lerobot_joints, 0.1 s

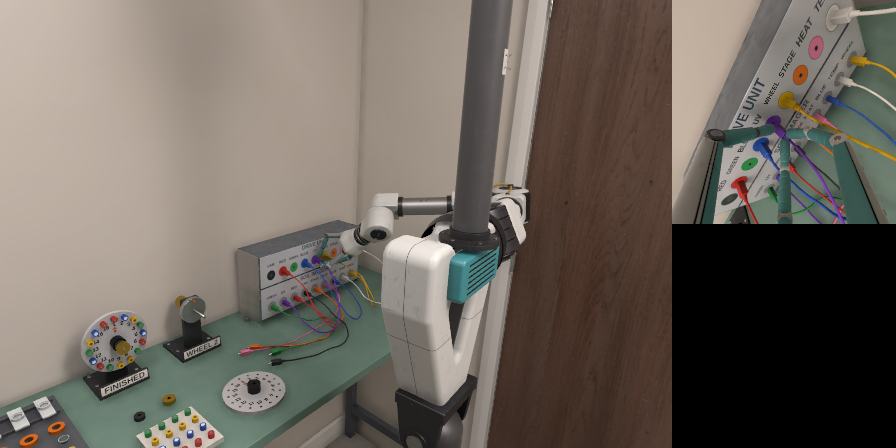R joints 63 82 -70 110 -132 43 48, 631 -424 159, 78 -6 -62, -62 4 -78, 14, tips 0 -22 199, 8 6 199, -6 5 199. Torso joints 400. Base. Camera -272 614 716, 61 -74 -29, -77 -64 2
{"j1.pos": 63.2, "j2.pos": 82.3, "j3.pos": -69.9, "j4.pos": 109.5, "j5.pos": -132.2, "j6.pos": 43.3, "j7.pos": 48.4, "grip.pos": 8, "thumb_x.pos": 0.0, "thumb_y.pos": -22.4, "thumb_z.pos": 199.5, "index_x.pos": 7.7, "index_y.pos": 5.7, "index_z.pos": 198.7, "middle_x.pos": -6.5, "middle_y.pos": 5.5, "middle_z.pos": 198.8, "t1.pos": 400.1, "forward.pos": 0.0, "left.pos": 0.0, "turn_left.pos": 0.0}

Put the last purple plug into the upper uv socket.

{"j1.pos": 63.6, "j2.pos": 80.5, "j3.pos": -69.5, "j4.pos": 107.0, "j5.pos": -131.5, "j6.pos": 43.2, "j7.pos": 46.9, "grip.pos": 5, "thumb_x.pos": 0.0, "thumb_y.pos": -22.3, "thumb_z.pos": 198.9, "index_x.pos": -6.3, "index_y.pos": -3.3, "index_z.pos": 195.7, "middle_x.pos": 4.5, "middle_y.pos": -2.5, "middle_z.pos": 195.8, "t1.pos": 400.1, "forward.pos": 0.0, "left.pos": 0.0, "turn_left.pos": 0.0}
